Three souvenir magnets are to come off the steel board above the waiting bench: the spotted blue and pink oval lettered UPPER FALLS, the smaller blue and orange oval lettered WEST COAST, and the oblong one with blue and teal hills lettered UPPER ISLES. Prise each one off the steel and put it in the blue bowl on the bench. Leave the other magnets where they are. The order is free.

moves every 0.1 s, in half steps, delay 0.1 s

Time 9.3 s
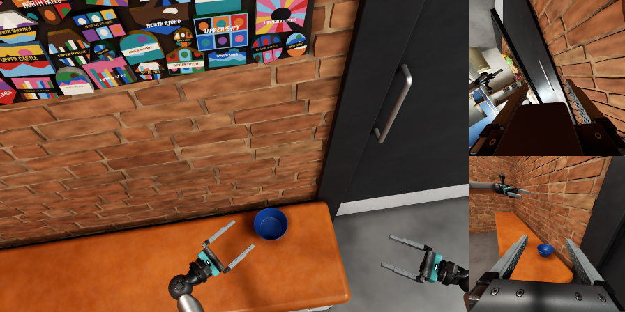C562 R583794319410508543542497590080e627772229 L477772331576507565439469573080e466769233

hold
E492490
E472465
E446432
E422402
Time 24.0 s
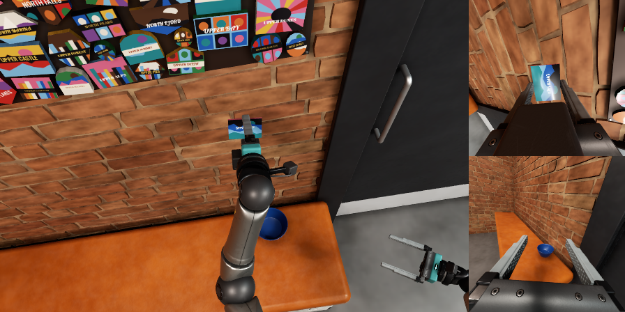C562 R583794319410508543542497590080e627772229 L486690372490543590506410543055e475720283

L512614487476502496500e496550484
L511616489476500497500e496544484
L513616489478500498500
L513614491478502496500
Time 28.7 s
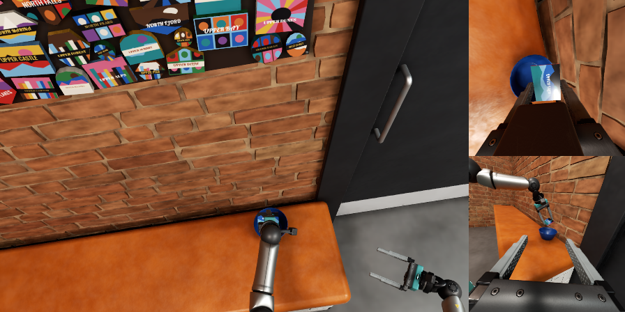C562 R583834319410508543542497590080e627812229 L496850367498585553502447585055e486797269

hold
hold
L503514503502496501500
L506526508504490501500
L506538510510482503500
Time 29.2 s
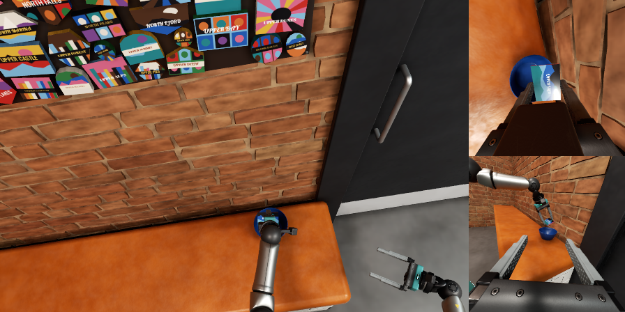C562 R583834319410508543542497590080e627812229 L496850368497585553502447585055e487796269

L503542511513474504500
L502546509516470502500
L502544507516474502500
L501544502510486503500
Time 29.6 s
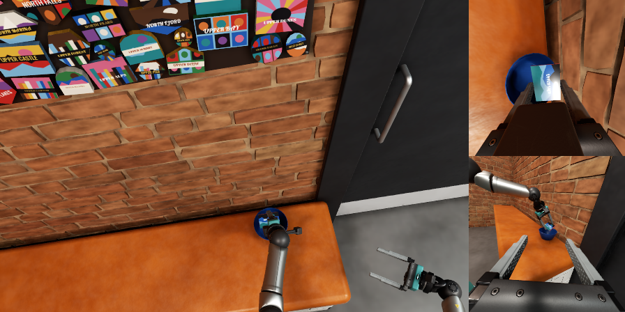C562 R583834319410508543542497590080e627812229 L497860370486580559487440579055e494798270

L499540502
L499530502
L500522500
L501514498
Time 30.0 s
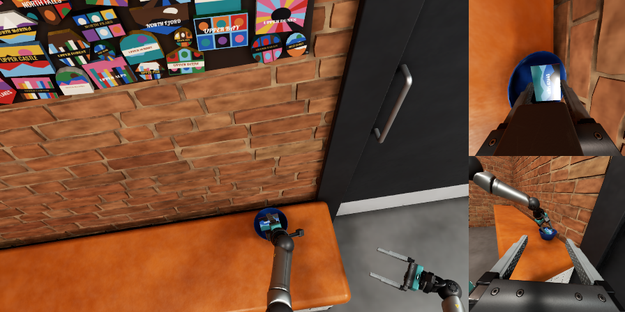C562 R583834319410508543542497590080e627812229 L497868371481577561483436575055e500795273

L500506500500500500510
hold
L500500500
hold
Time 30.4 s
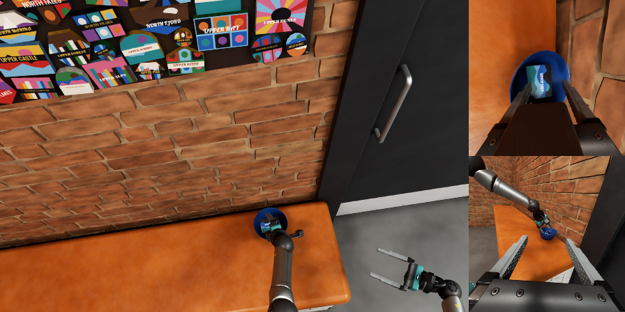C562 R583834319410508543542497590080e627812229 L497870371481577561483436575064e502792275

hold
hold
hold
R500498500 L500498500e498498499
R500488500e500488500 L500488500e498490499
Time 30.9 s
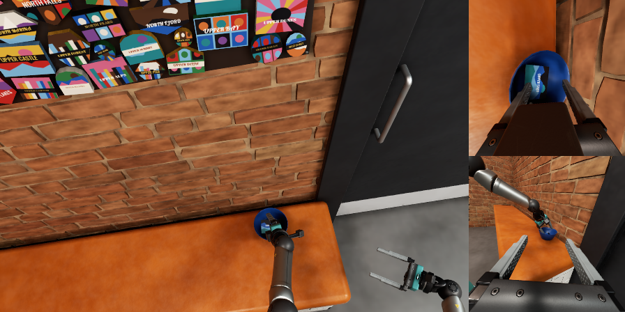C562 R583834319410508543542497590080e627812229 L497870370481577561483436575065e502792274

R500474500e500474500 L500474500e500474500
R500462500e500462500 L500462500e497466497
R500452500e502458499 L500450500e491474489
R500450500e503458497 L499450498e489476487
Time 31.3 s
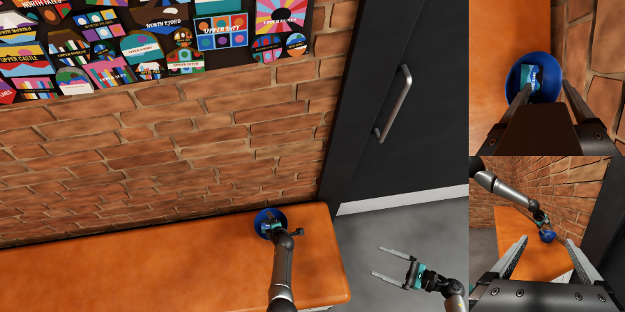C562 R583827319410508543542497590080e627807229 L497863371481577561483436575065e502788274

R500456500e501460498 L501456498e495466495
R500462500e500460500 L500460500e500460500
R500462500e500460500 L500462500e502458501
R500460500e500460500 L500462500e500458500
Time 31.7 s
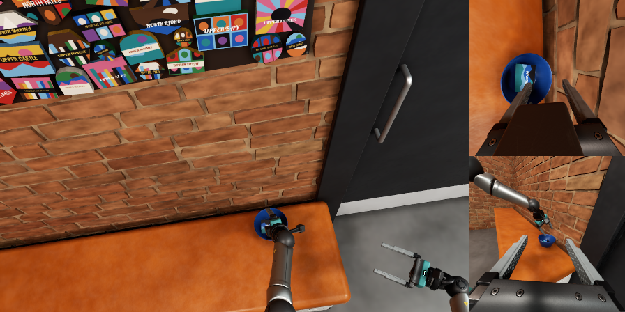C562 R583817319410508543542497590080e628798229 L497853371481577561483436575065e500781273

R500462500e500460500 L500460500e500460500
R500460500e500460500 L500460500e498460499
R500462500e498460499 L502462501e502458501
R500462500e500462500 L500462500e500460500
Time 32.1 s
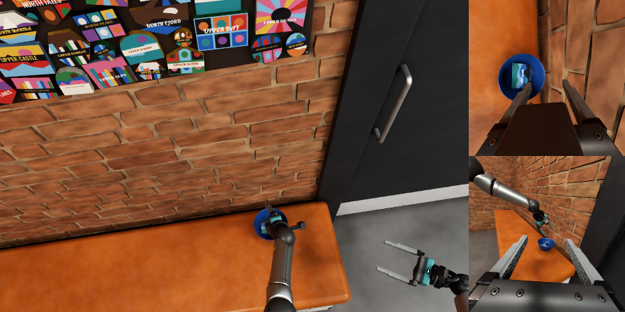C562 R583808319410508543542497590080e628789229 L497845371481577561483436575065e500772273

R500462500e500460500 L500460500e500460500
R500464500e498460501 L498464499e503456503
R500472500e495462503 L500472500e513442512
R500484500e495476503 L502484501e511460511
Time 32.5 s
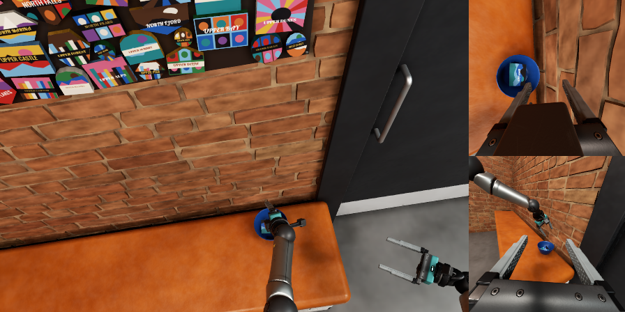C562 R583800319410508543543497590080e627780229 L497837370481577561483436575065e501763273

Le505488504
hold
hold
hold
